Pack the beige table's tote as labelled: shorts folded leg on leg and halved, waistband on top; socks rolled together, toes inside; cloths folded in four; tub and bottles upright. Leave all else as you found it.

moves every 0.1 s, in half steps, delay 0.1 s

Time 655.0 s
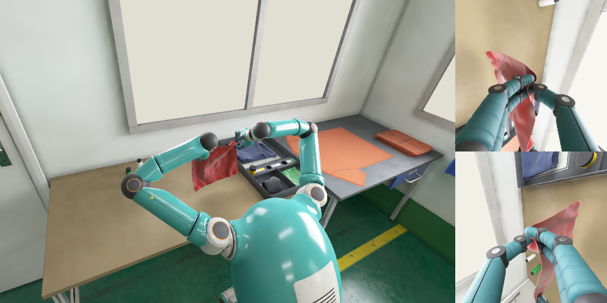C533 R524656512463566565533575443000t500496646i512498644m488506648e607632511 L478658485470569566465428559000t500502645i512497647m488497647e434642409

R512512489 L506494491501492514500
R507508492499500498500 L504496495500494510500
hold
L502500499
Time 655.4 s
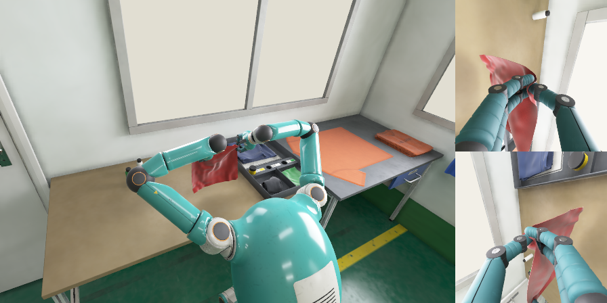C533 R525658510464567565533574442000t500496646i512498644m488506648e608633512 L478658483463567565467426558000t500502645i512497647m488497647e436639412

hold
hold
hold
hold
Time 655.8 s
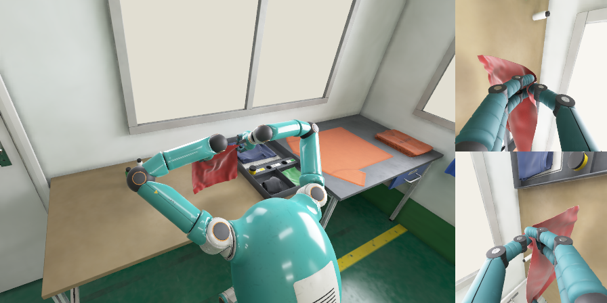C533 R525658510464567565533574442000t500496646i512498644m488506648e608633512 L479658483464567565467426558000t500502645i512497647m488497647e436639412

hold
hold
hold
hold
